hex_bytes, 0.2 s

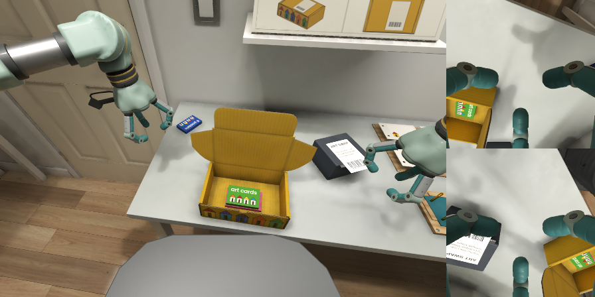R 357 379 253, -12 99 7, -97 -10 -24, 49, tips 0 -32 134, 28 16 134, -28 17 133. L -194 380 414, 14 99 -1, -65 10 75, 49, tips 0 32 133, 28 -16 134, -28 -16 133. Base. Head 0 47. Camera 531, 0 73 68, 100 0 0

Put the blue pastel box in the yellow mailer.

8058037FD800800800A688008008008008008008008008008047FC7FD800800800A6C80080080080080080080080080083B8C4684800800
